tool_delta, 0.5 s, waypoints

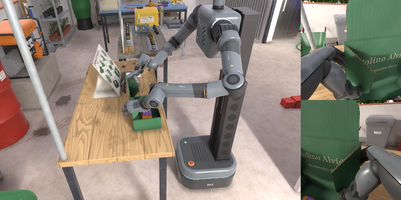R -143 707 1184, 7 78 -63, -99 -3 -15, 65, tips 16 5 123, 27 87 125, 6 87 124, -16 87 121. L -119 709 985, -11 79 61, 99 3 14, 51, tips 17 -11 124, 26 -78 125, 6 -79 125, -15 -78 121. Base. Camera 1655, -2 55 83, 100 3 0

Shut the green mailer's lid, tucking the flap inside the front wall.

R487489484500490500502t500498500i500500500m500500500r500500500 L471510460499470501501t500501500i500500500m500500499r500500500 B500500500
